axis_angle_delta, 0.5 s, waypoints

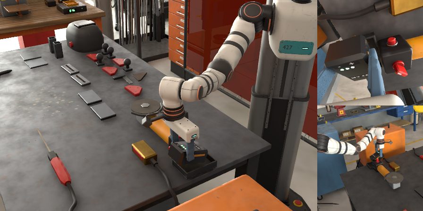R 509 -367 96, -6 6 -100, -71 -71 0, 72. Camera 1432 -191 776, -84 -21 -50, -24 97 -2

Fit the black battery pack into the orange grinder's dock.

position: -0.8 -0.1 -2.6; rotation: 0.86 -0.36 0.36 0.8; gripper: 6.2
